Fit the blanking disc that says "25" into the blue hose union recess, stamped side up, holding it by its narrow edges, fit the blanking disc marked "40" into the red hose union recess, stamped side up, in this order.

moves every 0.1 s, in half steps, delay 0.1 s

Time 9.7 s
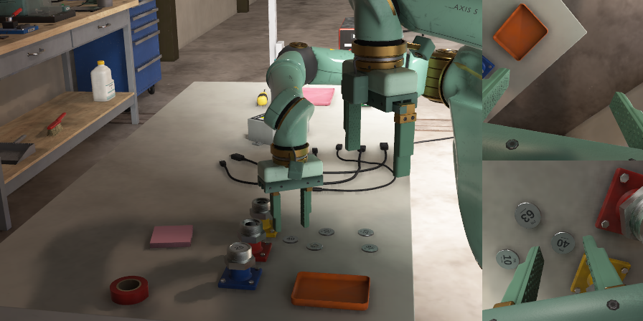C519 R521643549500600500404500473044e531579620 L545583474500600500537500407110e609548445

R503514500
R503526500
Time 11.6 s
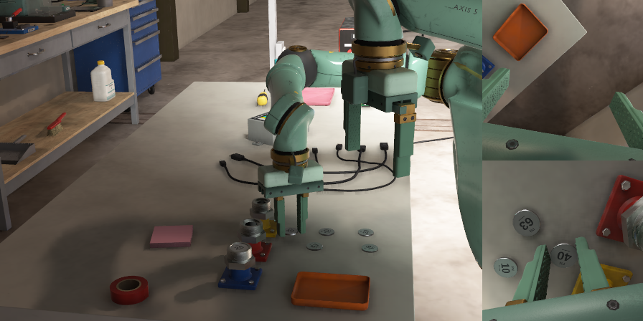C519 R520641546501600496404500473029e531580619 L545583474500600500537500407110e609548445

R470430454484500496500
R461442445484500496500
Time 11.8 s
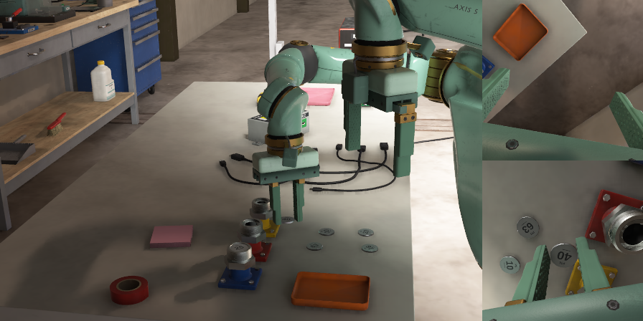C519 R517634541503600491404500473024e531577617 L545583474500600500537500407110e609548445

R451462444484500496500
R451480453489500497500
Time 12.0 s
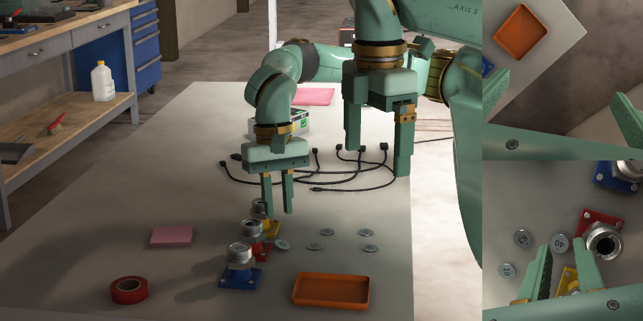C519 R512629535505599485404500473024e530576612 L545583474500600500537500407110e609548445

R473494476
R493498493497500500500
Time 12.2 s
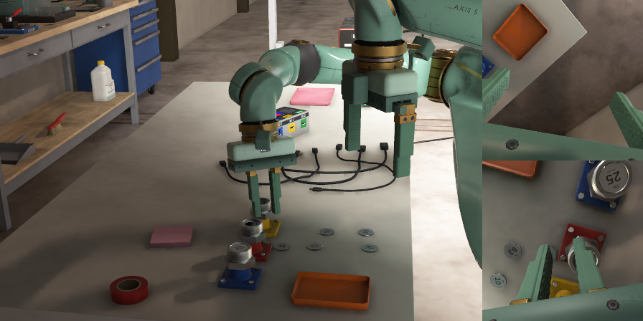C519 R508628531505598484404501473024e530576608 L544583474500600500537500407110e609548445

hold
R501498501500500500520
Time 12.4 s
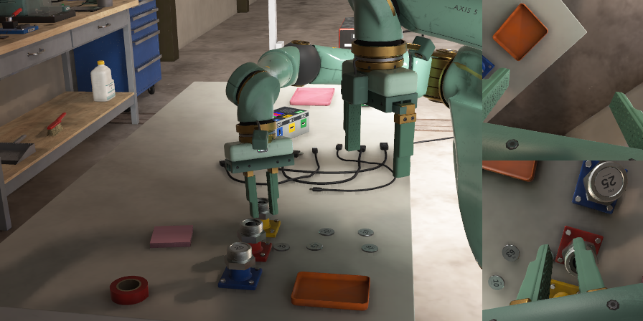C519 R508628531506598483404501473024e530576608 L545583474500600500537500407110e609548445

R513504504503488503500
R531512505504470507500
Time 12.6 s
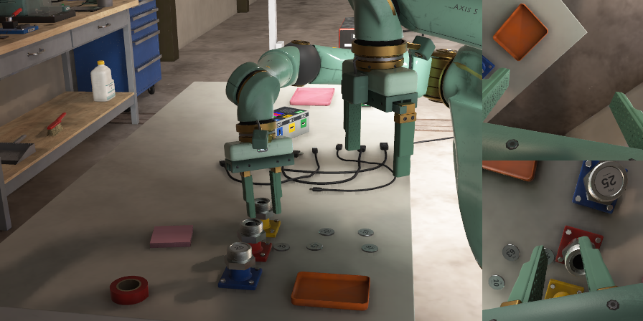C519 R509629532506599484405500470044e530576609 L544583474500600500537500407110e609548445

R541522512506450511500
R544528521510434513500
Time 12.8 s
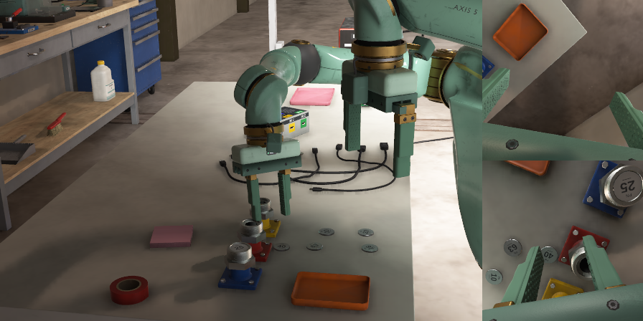C519 R513631533504599487412497453044e530576610 L545583474500600500537500407110e609548445

R534534528513426513500
R519540535514422511500
